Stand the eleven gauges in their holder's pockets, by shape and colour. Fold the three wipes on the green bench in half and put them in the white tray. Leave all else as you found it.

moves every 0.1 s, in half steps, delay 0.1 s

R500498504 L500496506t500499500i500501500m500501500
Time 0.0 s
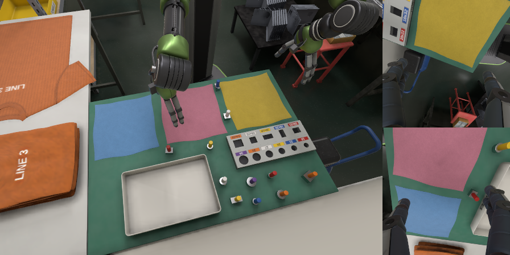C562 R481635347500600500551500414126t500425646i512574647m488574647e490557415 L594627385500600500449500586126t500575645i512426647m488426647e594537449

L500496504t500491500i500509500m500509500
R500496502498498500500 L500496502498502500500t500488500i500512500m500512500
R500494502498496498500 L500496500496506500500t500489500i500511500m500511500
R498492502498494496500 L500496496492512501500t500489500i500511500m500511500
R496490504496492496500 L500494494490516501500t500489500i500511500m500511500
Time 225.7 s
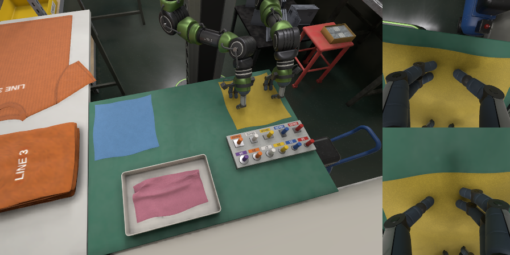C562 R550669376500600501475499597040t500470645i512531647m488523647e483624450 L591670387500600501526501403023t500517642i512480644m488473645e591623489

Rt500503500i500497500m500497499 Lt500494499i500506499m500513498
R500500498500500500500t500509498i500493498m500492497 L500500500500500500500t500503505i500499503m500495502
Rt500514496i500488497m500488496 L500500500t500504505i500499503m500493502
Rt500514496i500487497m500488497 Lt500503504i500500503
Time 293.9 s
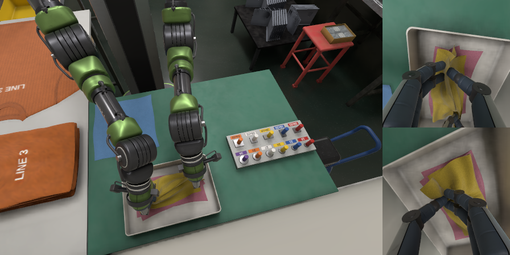C562 R467659273500600496505504600000t500493646i512505648m488503647e420588364 L502656291500600500525500403002t500509645i512490647m488491646e490606395

L502480504t500520500i500482500m500481500
L504476504t500513500i500487500m500488500
L504472504
L504470506i500499500
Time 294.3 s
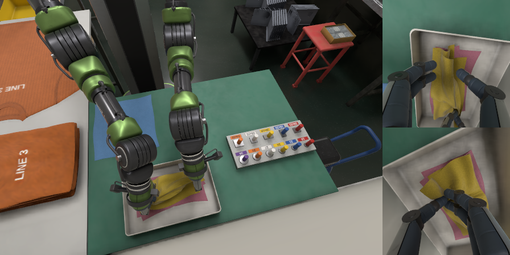C562 R467659273500600496505504600000t500493646i512505648m488503647e420588364 L502653292500600500525500403036t500527645i512474647m488474646e490606395

L506466506
L505464508
L509462511
L511462513
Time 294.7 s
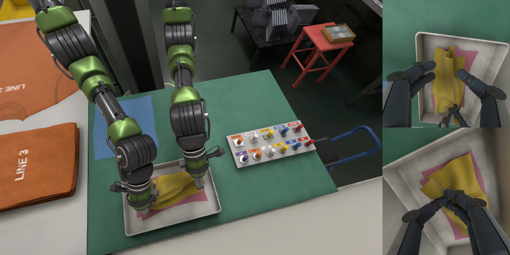C562 R467659273500600496505504600000t500493646i512505648m488503647e420588364 L503648293500600500525500403037t500527645i512474647m488474646e490606395

L517464515
L519466518
L523470520
L521474520500498500500
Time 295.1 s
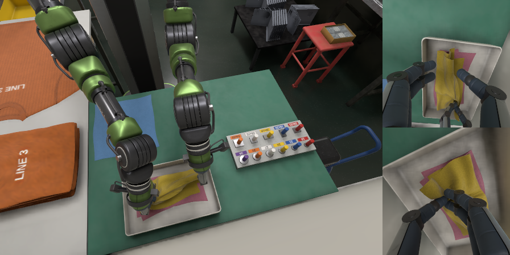C562 R467659273500600496505504600000t500493646i512505648m488503647e420588364 L506643295500600500525500403037t500527645i512474647m488474646e491607396

L515482515
hold
hold
L500498504
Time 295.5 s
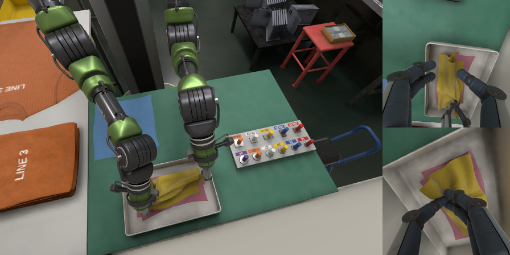C562 R467659273500600496505504600000t500493646i512505648m488503647e420588364 L508641297500600500526500403037t500527645i512474647m488474646e492607397

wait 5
R498494504
R500490504
R502484506
R505476508500498498500
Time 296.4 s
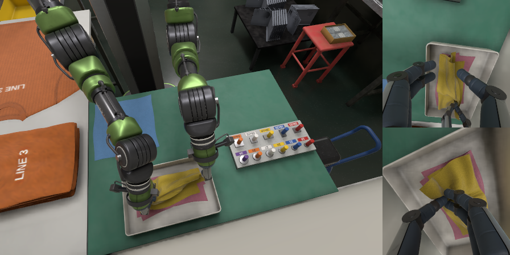C562 R467658273500600496505504600000t500493646i512505648m488503647e419588364 L508641297500600500526500403037t500527645i512474647m488474646e492607397

R507468511
R507462513500496500500
R509458515500496500500
R509456515500496500500
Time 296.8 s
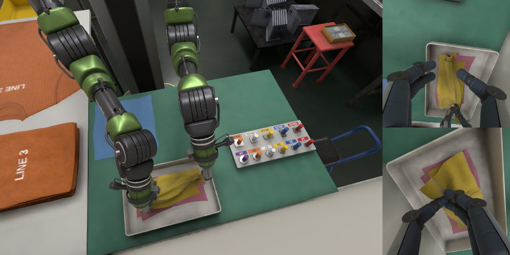C562 R468653274501600496504504600000t500493646i512505648m488503647e419590366 L508641297500600500526500403037t500527645i512474647m488474646e492607397

R511454515500496500500
R511452515500496500500
R511454515502494500500
R513454515
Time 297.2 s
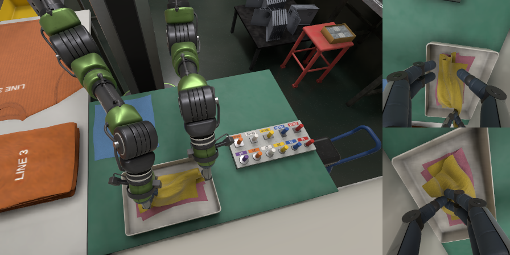C562 R470647276501600496502504600000t500493646i512505648m488503647e419591367 L508641297500600500526500403037t500527645i512474647m488474646e492607397

R513454515500496500500
R513454515500496500500
R513454515500496500500
R513456515502494500500
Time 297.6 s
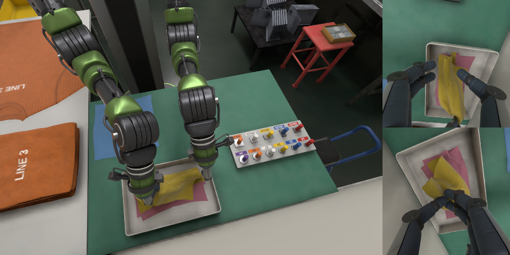C562 R473639278501600496499504600000t500493646i512505648m488503647e420592368 L508641297500600500526500403037t500527645i512474647m488474646e492607397

R513456515
R511458515500496500500
R511460513500496500500
R509464513
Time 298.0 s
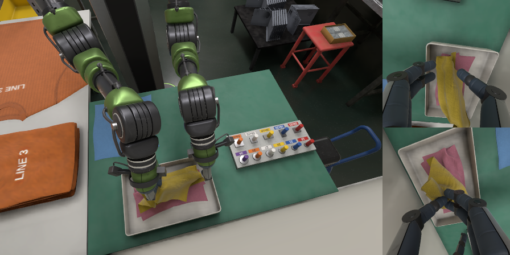C562 R475633280501600496497504600000t500493646i512505648m488503647e421591368 L508641297500600500526500403037t500527645i512474647m488474646e492607397

R507472511
R503480508500498500500
hold
hold
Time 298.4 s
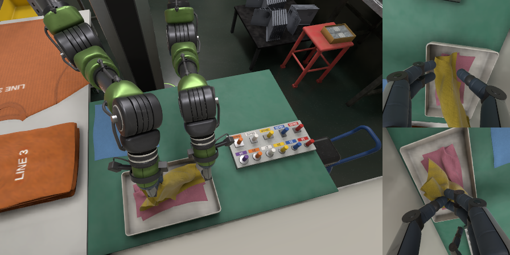C562 R476629281501600496495504600000t500493646i512505648m488503647e422591368 L508641297500600500526500403037t500527645i512474647m488474646e492607397

hold
hold
hold
hold
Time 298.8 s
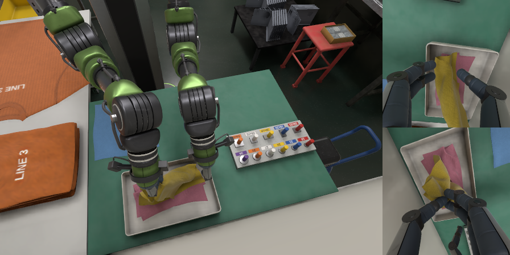C562 R476629282501600496495504600000t500493646i512505648m488503647e422591368 L508641297500600500526500403037t500527645i512474647m488474646e492607397

hold
hold
hold
hold
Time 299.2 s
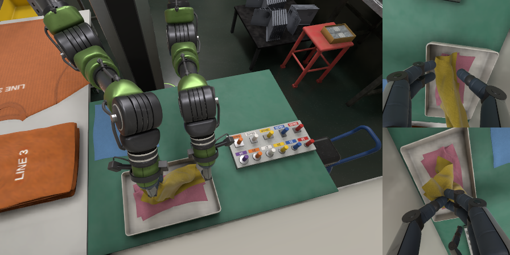C562 R476629282501600496495504600000t500493646i512505648m488503647e422591368 L508641297500600500526500403037t500527645i512474647m488474646e492607397

hold
hold
hold
hold
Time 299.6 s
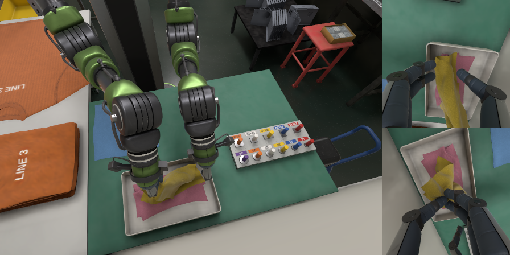C562 R476629282501600496495504600000t500493646i512505648m488503647e422591368 L508641297500600500526500403037t500527645i512474647m488474646e492607397

hold
hold
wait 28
R500494502
R500490504
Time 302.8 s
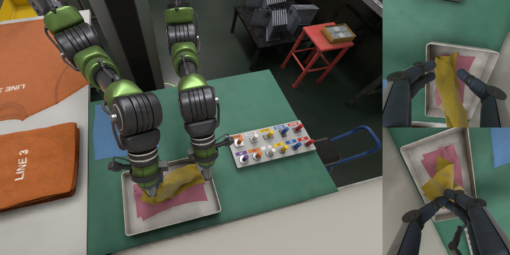C562 R476629282501600496495504600000t500493646i512505648m488503647e422591368 L508641297500600500526500403037t500527645i512474647m488474646e492607397

R500482504
R500476506
R500466506
R500460506
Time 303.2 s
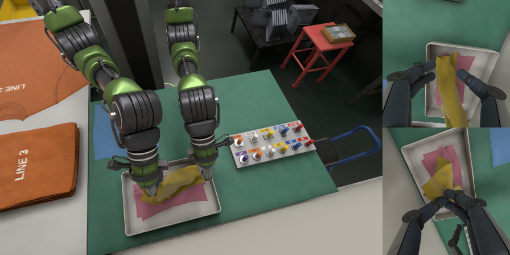C562 R476627282501600496495504600000t500493646i512505648m488503647e422590368 L508641297500600500526500403037t500527645i512474647m488474646e492607397

R499452508
R499450508
R501446508
R501446510
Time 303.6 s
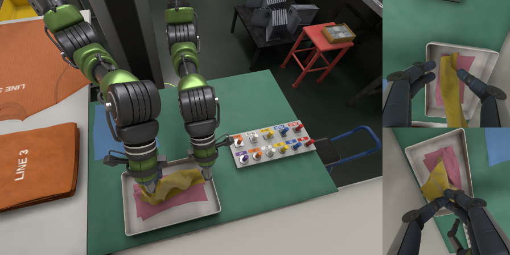C562 R476619283501600496495504600000t500493646i512505648m488503647e423589368 L508641297500600500526500403037t500527645i512474647m488474646e492607397

R501444510
R499444510
R499446510
R497446510
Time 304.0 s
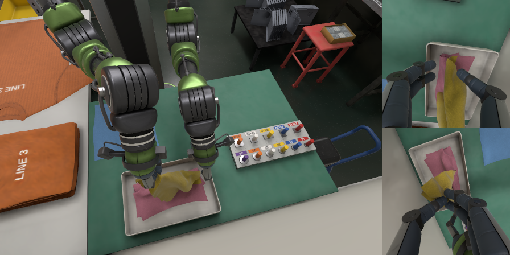C562 R477612284501600496495504600000t500493646i512505648m488503647e425587367 L508641297500600500526500403037t500527645i512474647m488474646e492607397

R497446512
R497444512
R497444514
R495446514
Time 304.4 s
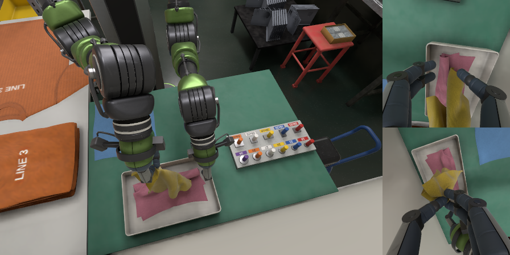C562 R477603285501600496495504600000t500493646i512505648m488503647e426585366 L508641297500600500526500403037t500527645i512474647m488474646e492607397

R495446514
R495448514
R495448514
R495452514
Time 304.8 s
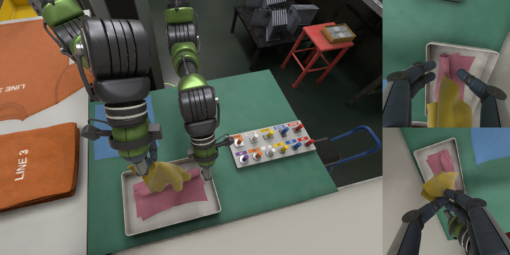C562 R476596287501600496495504600000t500493646i512505648m488503647e427583365 L508641297500600500526500403037t500527645i512474647m488474646e492607397

R495458512
R497462510
R497472508
R497480508
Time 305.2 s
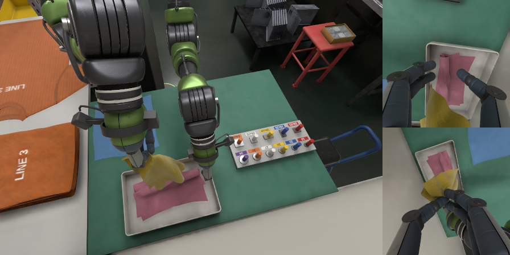C562 R476589289501600496495504600000t500493646i512505648m488503647e428581364 L508641297500600500526500403037t500527645i512474647m488474646e492607397

R498488506
hold
hold
hold
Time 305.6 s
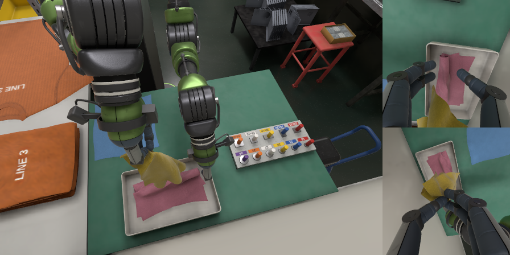C562 R476586289501600496495504600000t500493646i512505648m488503647e429580364 L508641297500600500526500403037t500527645i512474647m488474646e492607397

hold
hold
R498498502498500500500
hold
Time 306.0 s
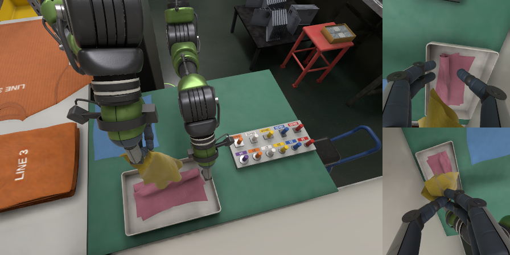C562 R476586289501600496495504600000t500493646i512505648m488503647e429580364 L508641297500600500526500403037t500527645i512474647m488474646e492607397

hold
hold
hold
hold
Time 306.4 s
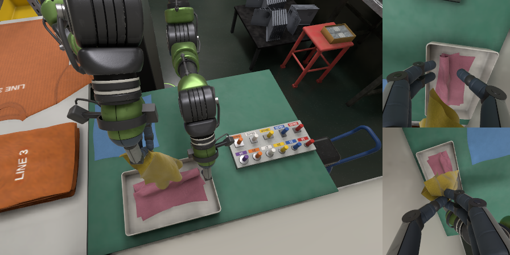C562 R476586289501600496495504600000t500493646i512505648m488503647e429580364 L508641297500600500526500403037t500527645i512474647m488474646e492607397

hold
hold
hold
hold
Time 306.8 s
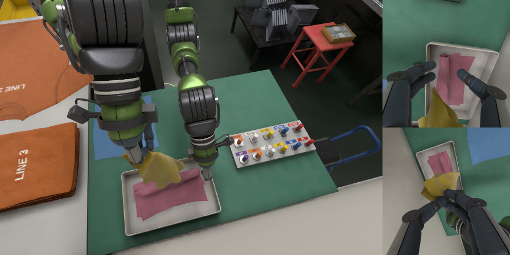C562 R476586289501600496495504600000t500493646i512505648m488503647e429580364 L508641297500600500526500403037t500527645i512474647m488474646e492607397

hold
hold
hold
hold
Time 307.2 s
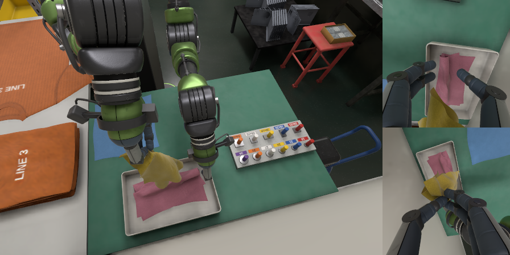C562 R476586289501600496495504600000t500493646i512505648m488503647e429580364 L508641297500600500526500403037t500527645i512474647m488474646e492607397

hold
hold
hold
hold
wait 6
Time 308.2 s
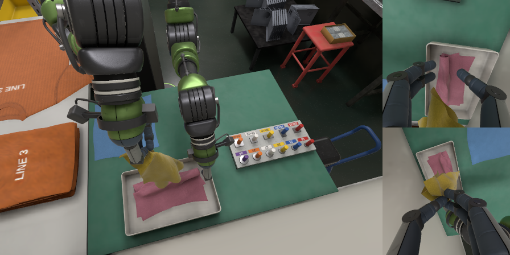C562 R476586289501600496495504600000t500493646i512505648m488503647e429580364 L508641297500600500526500403037t500527645i512474647m488474646e492607397

hold
hold
hold
hold
hold
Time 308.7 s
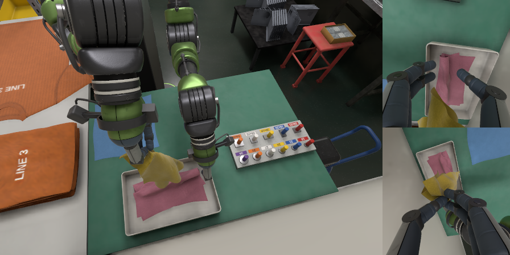C562 R476586289501600496495504600000t500493646i512505648m488503647e429580364 L508641297500600500526500403037t500527645i512474647m488474646e492607397

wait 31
Lt500499500
Lt500491502i500504502m500503503
Lt500469502i500507506m500509507
Lt500450494i500513508m500514508
Lt500442482i500515506m500511506
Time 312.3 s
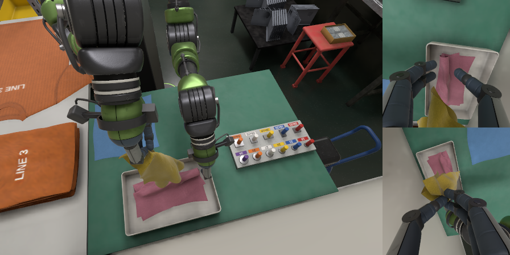C562 R476586289501600496495504600000t500493646i512505648m488503647e429580364 L508641297500600500526500403016t500510649i512477651m488477652e492607397

Lt500459482i500512502m500510502
Li500509500m500507500
Lt500486490m500509499
Lt500489492i500516495m500514495
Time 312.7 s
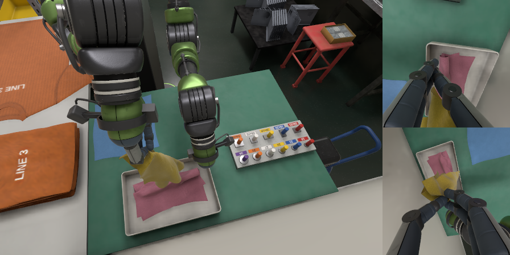C562 R476586289501600496495504600000t500493646i512505648m488503647e429580364 L508641297500600500526500403000t500478643i512477657m488476657e492607397

Lt500500496i500518482m500517483
Lt500512500i500513463m500514464
Lt500521501i500508456m500510456
Li500503468m500506466
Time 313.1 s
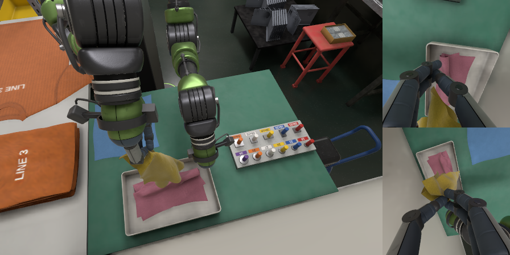C562 R476586289501600496495504600000t500493646i512505648m488503647e429580364 L508641297500600500526500403000t500480639i512489637m488488637e492607397

Lt500520507m500498483
Lt500521513i500500490m500500486
Lt500523515i500499492m500499488
Li500499493
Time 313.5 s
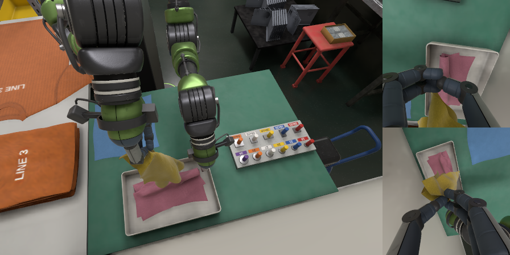C562 R476586289501600496495504600000t500493646i512505648m488503647e429580364 L508641297500600500526500403000t500476626i512486620m488486620e492607397

Li500499493
Lt500525518i500499494m500500490
Li500499494
Lt500526518i500499494m500500491
Lm500499491
Lt500527519i500498494
Lt500524517m500499491
Lt500523517
Lt500524518m500499491
hold
Lt500525519m500499492
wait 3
Li500498495
hold
hold
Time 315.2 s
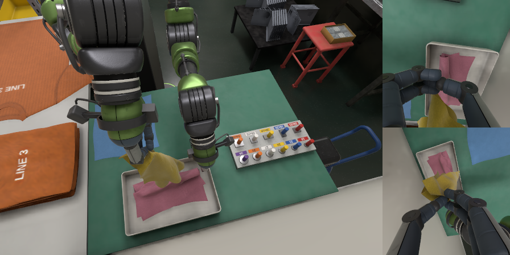C562 R476586289501600496495504600000t500493646i512505648m488503647e429580364 L508641297500600500526500403000t500475623i512485617m488485617e492607397

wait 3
Lm500499491
hold
hold
Li500498495
hold
Lt500525520m500499492
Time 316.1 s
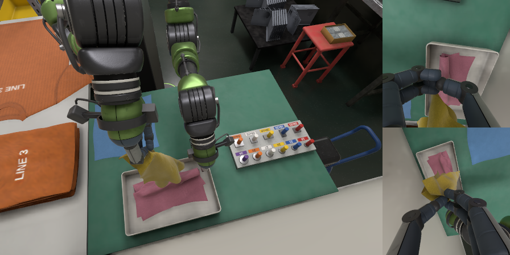C562 R476586289501600496495504600000t500493646i512505648m488503647e429580364 L508641297500600500526500403000t500475623i512485617m488485617e492607397

Lt500516511i500499495m500500492
Lt500515511i500500495
Lt500514511i500501495m500501492
Lt500513511m500501493
Lm500502494
Lt500512511i500501497
Li500501497
Li500501497m500502494
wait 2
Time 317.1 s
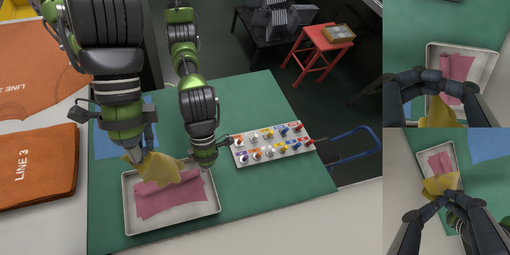C562 R476586289501600496495504600000t500493646i512505648m488503647e429580364 L508641297500600500526500403000t500476621i512486616m488486615e492607397

Li500501496
Li500502497m500503494
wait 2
Li500501496m500502493
hold
Lt500511511
hold
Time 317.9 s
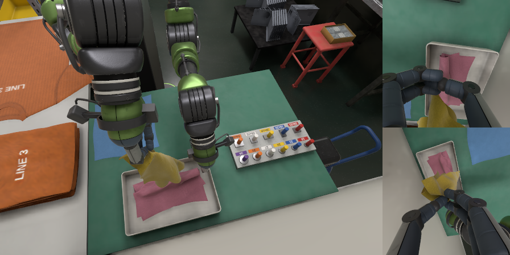C562 R476586289501600496495504600000t500493646i512505648m488503647e429580364 L508641297500600500526500403000t500477622i512487616m488486616e492607397

hold
hold
hold
hold
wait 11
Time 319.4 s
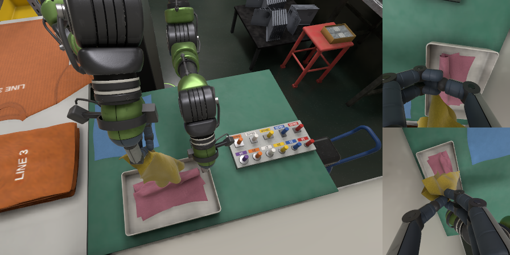C562 R476586289501600496495504600000t500493646i512505648m488503647e429580364 L508641297500600500526500403000t500477622i512487616m488486616e492607397

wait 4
Lt500520517i500497505m500498503
Lt500546528i500481522m500483521
Lt500571530i500455531m500456531
Lt500591521i500441525m500442526
Lt500589511m500436514
